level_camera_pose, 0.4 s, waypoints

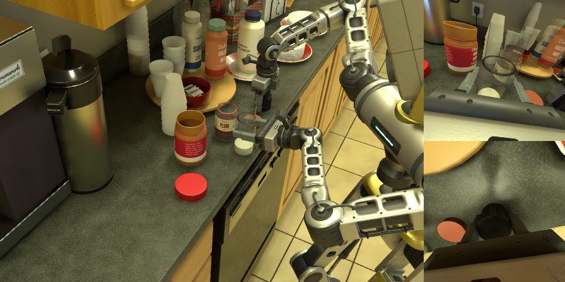R 203 919 1293, 1 100 0, 51 0 86, 55. L 118 850 1072, -87 17 47, 48 0 88, 61. Camera 934, 2 64 76, 100 -3 0
R551730573501600500551500586055 L529712518413517547548500588061

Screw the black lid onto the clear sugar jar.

R550723572501600500546500589045 L530713518414518547548500588051
